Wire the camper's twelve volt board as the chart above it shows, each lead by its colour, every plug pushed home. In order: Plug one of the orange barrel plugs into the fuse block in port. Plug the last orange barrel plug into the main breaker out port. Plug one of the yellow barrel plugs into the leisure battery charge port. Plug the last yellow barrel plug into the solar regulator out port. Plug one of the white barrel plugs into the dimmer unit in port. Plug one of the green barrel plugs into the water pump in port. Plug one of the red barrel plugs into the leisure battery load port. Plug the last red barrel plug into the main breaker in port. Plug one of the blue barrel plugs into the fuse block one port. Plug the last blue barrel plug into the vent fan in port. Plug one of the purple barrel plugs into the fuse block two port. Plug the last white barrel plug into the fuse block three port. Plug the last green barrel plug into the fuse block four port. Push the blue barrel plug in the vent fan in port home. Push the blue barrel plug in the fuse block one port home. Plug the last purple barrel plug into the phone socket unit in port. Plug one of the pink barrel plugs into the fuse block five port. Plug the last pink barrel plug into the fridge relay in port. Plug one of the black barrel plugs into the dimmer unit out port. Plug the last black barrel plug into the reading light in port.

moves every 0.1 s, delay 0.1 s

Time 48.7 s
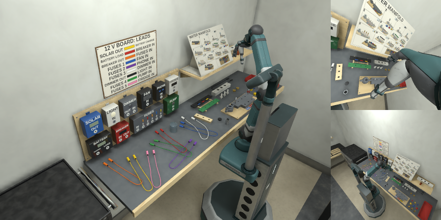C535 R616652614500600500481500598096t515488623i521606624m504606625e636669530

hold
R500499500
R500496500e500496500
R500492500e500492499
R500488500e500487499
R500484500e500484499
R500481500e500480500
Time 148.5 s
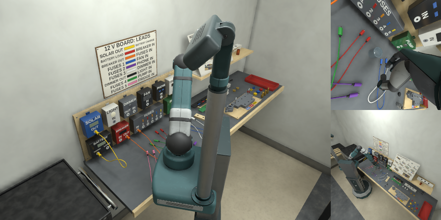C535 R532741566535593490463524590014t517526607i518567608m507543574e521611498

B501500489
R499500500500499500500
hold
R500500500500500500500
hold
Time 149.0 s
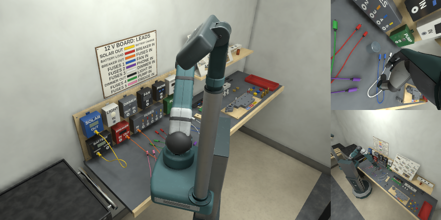C535 R535741566535593489465524591014t517526607i518567608m507543574e522611499

hold
R503503503501504502500
R507506507502509504500
R514513514504517507500
R521518520506525510500
R527524525508531513500
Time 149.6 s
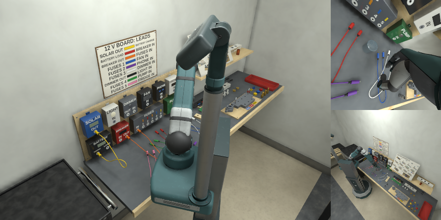C535 R538745570526596487481518596014t517526607i518567608m507543574e526616503

R530527528510535516500
R532529531512537517500
R533530531512537518500
R534531531513537519500
R534530531514535519500
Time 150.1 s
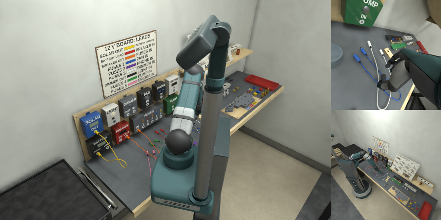C535 R553760586490600500541504591014t517526607i518567608m507543574e536635514

R531527528513531517500
R526524523512526515500
R518517517509519511500
R512510510506512507500
R507504505504506503500
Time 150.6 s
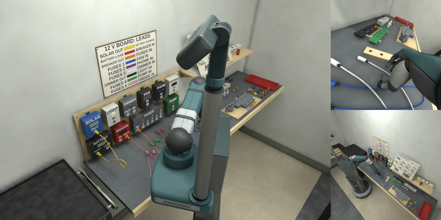C535 R565772600470591528578506562014t517526607i518567608m507543574e543651518

hold
hold
hold
hold
hold
R500507499
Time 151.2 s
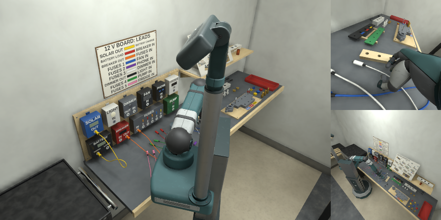C535 R566772601470590531579505561014t517526607i518567608m507543574e543652518

R499513499
R499516499
R499515500
R494512500500499500500
R489506502500498500500
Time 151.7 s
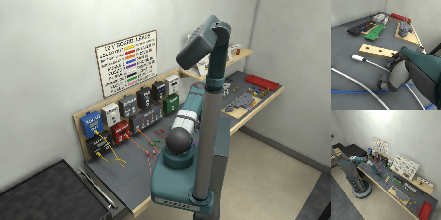C535 R564779601470590531578505562013t517526607i518566607m507543574e543657520

R484504503500497500500i499501500
R481504504499497500500
R479503504499496500500
R478503506499496500500
R480503508499497501500i499500502
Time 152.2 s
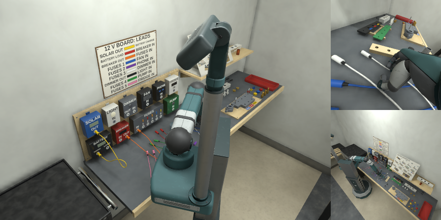C535 R557779603469591529575504566014t517526607i517567606m507543574e539657521

R482502511500498501500
R489495512503502503500i499501502
R496487511506507506500
R501483510507508506500
R503485507506507505500
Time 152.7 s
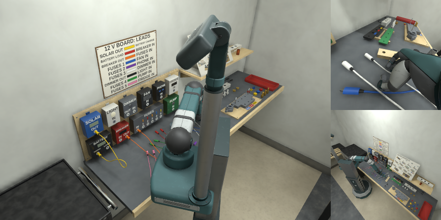C535 R553775609465586537578505562014t517526607i517568609m507543574e536656522

R503491504504505503500i500499499
hold
hold
R500500500500500500500
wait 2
R501503497497497498500t500502499i500498499
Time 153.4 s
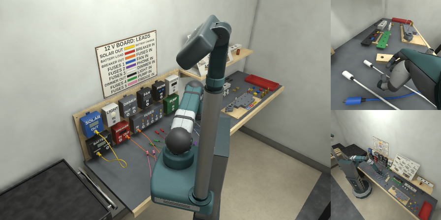C535 R553773610465584541580505559014t517526607i517567608m507543574e537656521

R503507495495495496500t500506498i501495498m500500498
R504511495494495495500t500502499i500498499m499500500
R503513496495495496500t501505499i501495499m500500498
R501513497t500499501i500499501m500500501
R500510499t500503499i500496499m500500499
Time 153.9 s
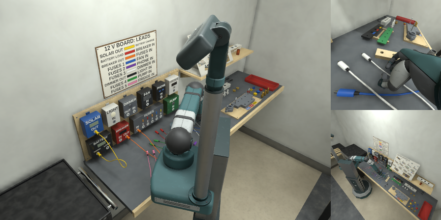C535 R555779607467589531576505565007t518531606i518562607m506543573e538659522

R500506500t500498501i500503501m500500502
Rt500498501
Ri499505502
Ri499505503
hold
Rt500505500i500498502
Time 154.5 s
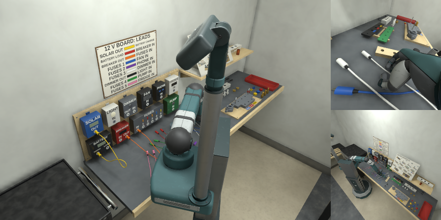C535 R555779607467589532576505565008t518529606i518563606m506543574e538660522

R501502500i500497502
Ri500496501
Rt500502500i500496501
R498503498t500502500i500495500
Rt500502500
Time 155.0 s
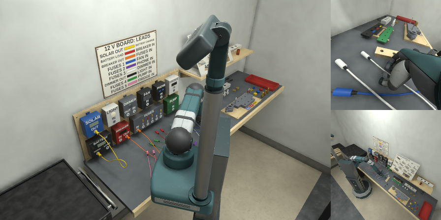C535 R555779607467589532576505565000t518535607i519557607m506543574e538660522

Rt500502500i500496501
Rt500502500i500496501
Rt500503500i501496501
Rt500503500i501496500
Rt500504500i501496499
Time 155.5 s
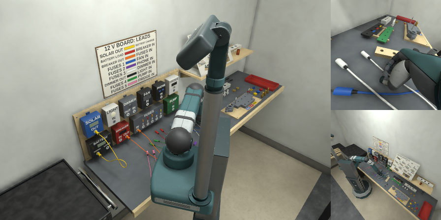C535 R555779607467589532576505565000t518538607i520552608m506543574e538660522

R499502500t500502500i499500500
Rt500502498i500497498m500500499
Rt500505497i501494497m500500497
R500502499t501507496i502492496
R502501494500501500500m500500497
R504500488500502500500m500500497
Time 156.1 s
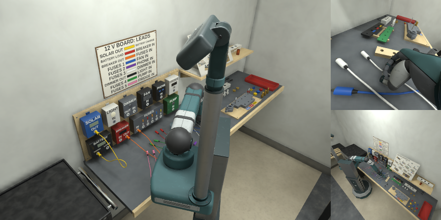C535 R555779606467589532576505564000t520538607i524550607m506543571e538659522

R508499480500502500500t498509496m500500497
R511499475500503500500m500500497
R512500474500504500500t500508496m500500497
R511500475500504500500t501505498i497497498m500500497
R509500479t501505497m500500497
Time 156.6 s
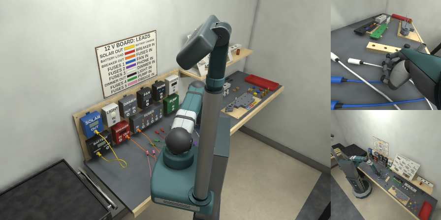C535 R560779596469589534580505560000t517541606i523548607m506543567e542654519

R507500484499502500500t502506497i498495497m500500497
R504501491t503507496i501493495m500501498
R501501497t503508496
Rm500501499
hold
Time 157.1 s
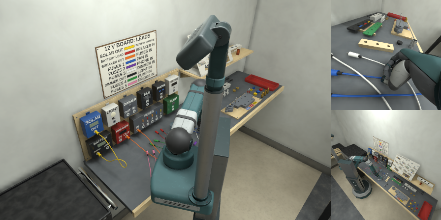C535 R562779590470589534581505559000t516540606i520550607m507544563e543652518

hold
Rt502507497i501493496
R499501500t502501498i500500498m500499503
Rt502493500i499510500m500499506
Rt501489501i498515500m500498508
Ri498516501m500499508
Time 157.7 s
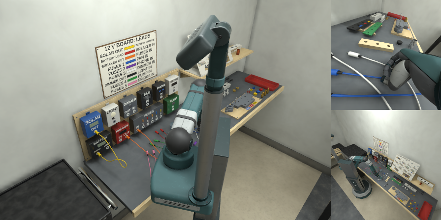C535 R562779590470589534581505559000t517537606i519554606m507544567e543652518

Rt500493501i497512501m500500506
Rt500496500i498508501
Rt500497500
R499499501
R499493501i499502501
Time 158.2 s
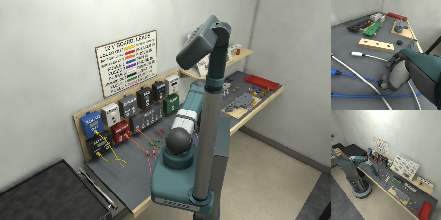C535 R562779590470589534581505559014t517527607i517569607m507543575e543652518

R498487503501501501500t500501500i499500501
R495485510503502502500i500497500
R492487518505502503500i500496500
R489492525507503504500
R488497527507504505500i500498500
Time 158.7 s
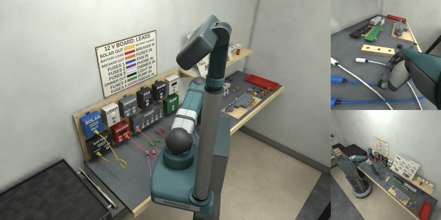C535 R560773596468586539582505557012t517528607i517567608m507543575e541650519

R490499522506503504500
R494499515504502503500
R497499507
hold
R499499500501500500500
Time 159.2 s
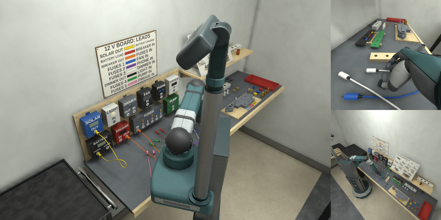C535 R556772604465581547584506554011t517529607i517566608m507543575e539653520

R500500500
hold
hold
hold
R506500500498499499500
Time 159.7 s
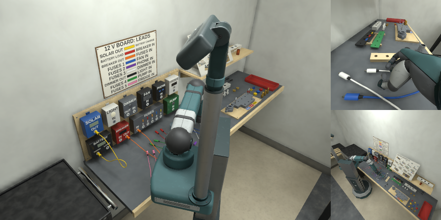C535 R556772604465581547584505554011t517529607i517566608m507543575e539653520

R513500500496499498500
R516499500496499497500
R516499500496499497500
R510500500
R504500500
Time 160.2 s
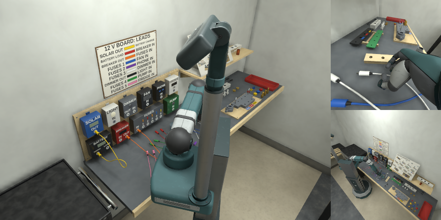C535 R563772604467585541583505555011t517529607i517566608m507543575e541654519

hold
hold
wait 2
R493500505500498500500
R485500510500497500500
R482500513500496500500
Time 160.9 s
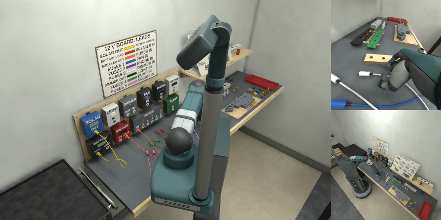C535 R560772606466585541582505557011t517529607i517566608m507543575e540654520

R484500512500497500500
R490500507500498500500
hold
hold
hold
hold
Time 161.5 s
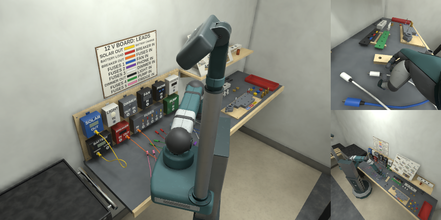C535 R556772609465585539580505559011t517529607i517566608m507543575e538655521

R495503503500499500500
R491506506500498500500
R489511508500498500500
R489515508500498500500
R492516505
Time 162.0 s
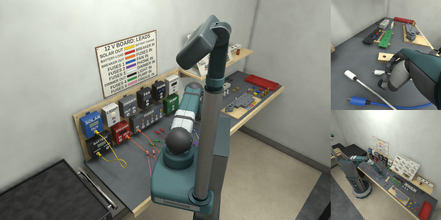C535 R551777613464585538578505562011t517529607i517566608m507543575e536661523

R497513502
R499506500
hold
R499504499
Rm499501500
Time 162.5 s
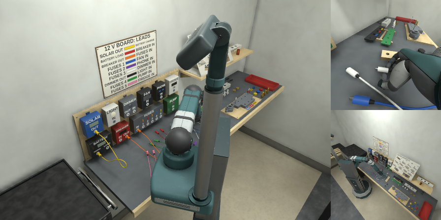C535 R551779613464585539578505562010t517529607i518565607m507543574e535663523

hold
Rt500504500i500496501
Rt500505500
Ri500496501
Ri500496501
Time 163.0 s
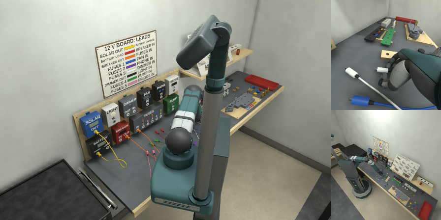C535 R551779613464585539578505562005t517533607i518562607m506544574e535663523

Rt500502500i500496501
Rt501501500i500501501
Rt501503497i501496498m501500499
Rt501508494i502491495m501500497
R498503499t502514492i503485492
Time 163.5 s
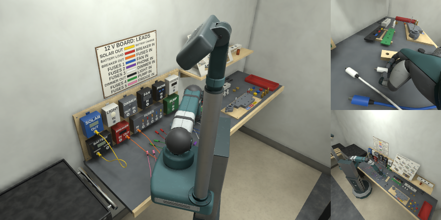C535 R551779613464585539578505562002t518535605i519559606m506544573e535663523

R499496499i502487494m500500497
R499488499m500500497
R500482500t501512494i502489495m500500497
R500483500t500508496i500492497m500500497
R500489500t500505497i500495498m500500497
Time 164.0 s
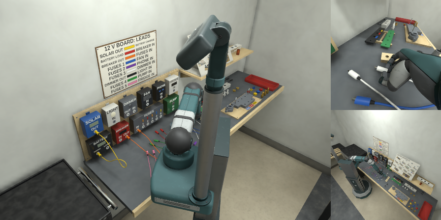C535 R551773613464585538578505562001t519535606i518558607m507544567e535658522

R500496500m500500497
Rm500500497
Rm500500497
R500499500t500508496i501493497m500501498
R501494497502501500500
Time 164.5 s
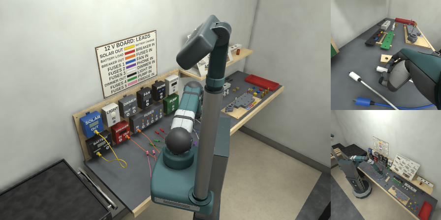C535 R551772613464585539579505562002t518534606i519558607m507545563e535657522

R502487494504502501500
R504475488507505502500
R506464483510507503500
R507453478513509504500
R508445474516510505500t500510495i501491496
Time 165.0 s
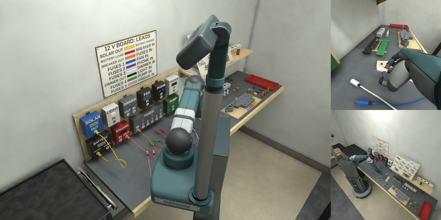C535 R554757606465577554584500554002t518534606i519558607m507545563e536643518

R509441472517510506500t500511494i501490495
R510440472518510506500t500513493i502489494
R509441473518509506500t501514492i503488493
R509441474519509507500t501516491i503486492
R508440476521508507500
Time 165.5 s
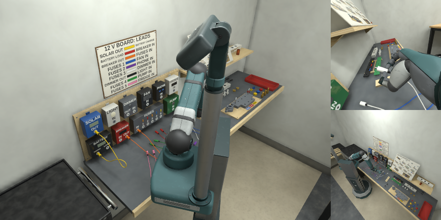C535 R560721591471547583593494536001t518534606i519557607m507545563e537621505

R507439479522507508500
R506439484524506509500
R504438488527504510500
R503438493530502511500
R502437497532500512500
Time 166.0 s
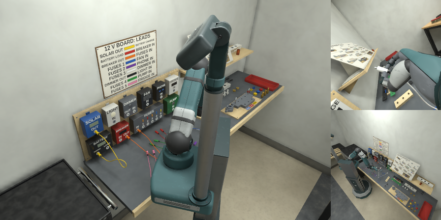C535 R562690585474505597597496526001t518535606i519557607m507545563e535610495

R500437500533497512500
R500439501533495512500
R500445501529494510500
R500453501523494508500
R500461501514496505500
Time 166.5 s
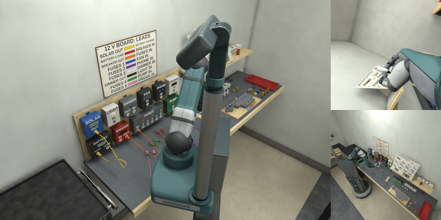C535 R562658584471452583595500533001t518534606i519557607m507545563e534609493

R500468500
R500471500t500512494i502489494m500500499
R500472500t500507496i501493496
R500472500t500507497i501494497
R500470500
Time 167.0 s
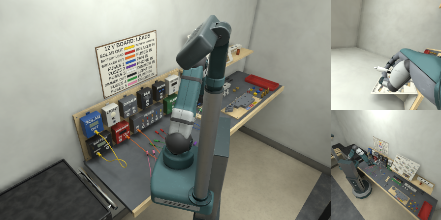C535 R562641584471448580594500534002t517534607i519557607m507545562e530602485

R500462500
R500453500
R500447500
R500445499500500500500
R500448499
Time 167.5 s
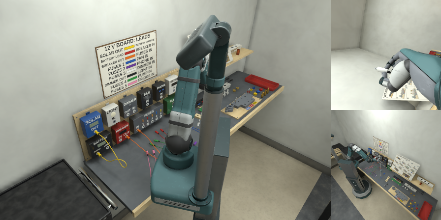C535 R562615584471447580594499534002t517534607i519557607m507545562e524594470

R500454500
R501467500
R501480500
R501491500
R500497500
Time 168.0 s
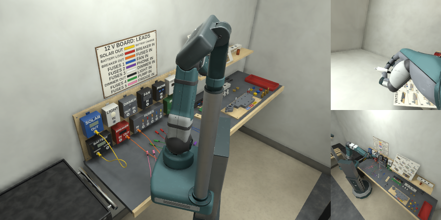C535 R562602584471448580594500534002t517534607i519557607m507545562e521591462

hold
hold
hold
hold
hold
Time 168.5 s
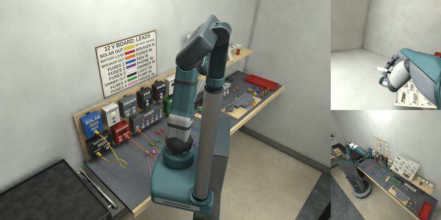C535 R562602584471448580594499534002t517534607i519557607m507545562e521591462

hold
hold
hold
hold
hold
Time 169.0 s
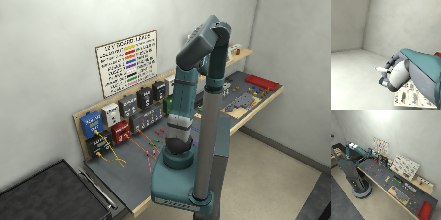C535 R562602584471448580594499534002t517534607i519557607m507545562e521591462

hold
hold
hold
hold
hold
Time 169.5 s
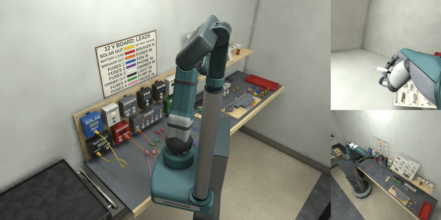C535 R562602584471448580594499534002t517534607i519557607m507545562e521591462

hold
hold
hold
hold
hold
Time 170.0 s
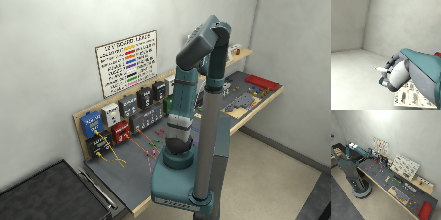C535 R562602584471448580594499534002t517534607i519557607m507545562e521591462

hold
hold
hold
hold
hold
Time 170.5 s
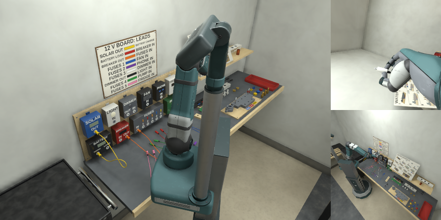C535 R562602584471448580594499534002t517534607i519557607m507545562e521591462

hold
hold
hold
hold
hold
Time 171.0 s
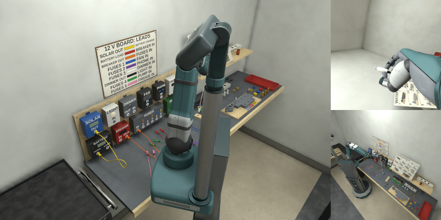C535 R562602584471448580594499534002t517534607i519557607m507545562e521591462

hold
hold
hold
hold
hold
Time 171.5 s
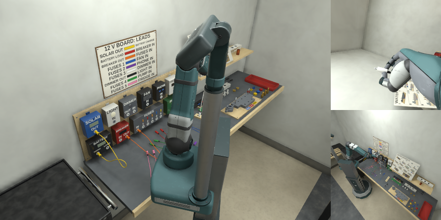C535 R562602584471448580594499534002t517534607i519557607m507545562e521591462

hold
hold
hold
hold
hold
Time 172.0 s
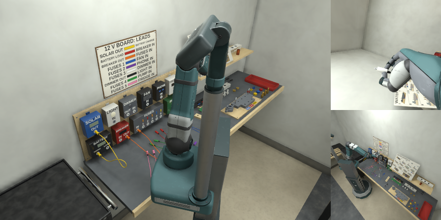C535 R562602584471448580594499534002t517534607i519557607m507545562e521591462

hold
hold
hold
hold
hold
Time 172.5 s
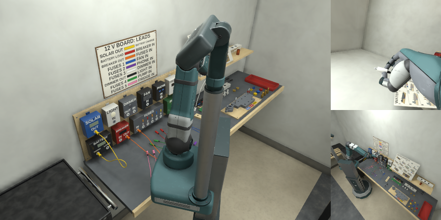C535 R562602584471448580594499534002t517534607i519557607m507545562e521591462

hold
hold
R501500497
R503500493500501500500
R505500487500502500500
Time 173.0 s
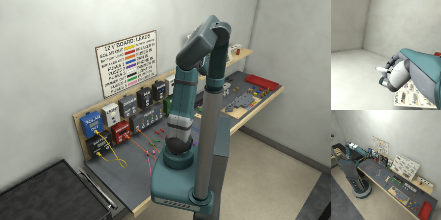C535 R563602582471448580594500533002t517534607i519557607m507545562e521591461

R507500483500503500500
R508499481500503500500
R508499480500503500500
R508500480500503500500
R509500480500503500500
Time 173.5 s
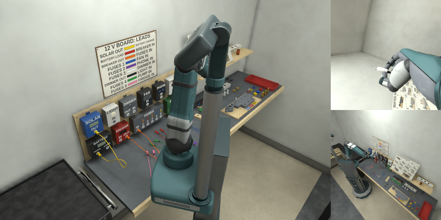C535 R567602572476448582596500528002t517534607i519557607m507545562e519589454

R509500479500504500500
R509500479500504500500
R509499479501504500500
R508499480501503500500
R508500480500504500500
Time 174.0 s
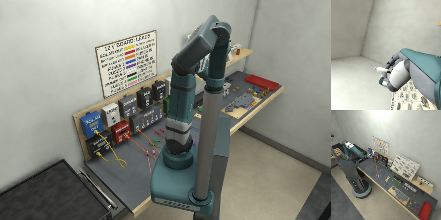C535 R571602562481447583597499522002t517534607i519557607m507545562e516588447

R508500481500504500500
R507500485500503500500
R505499490
R503500495500501500500
hold
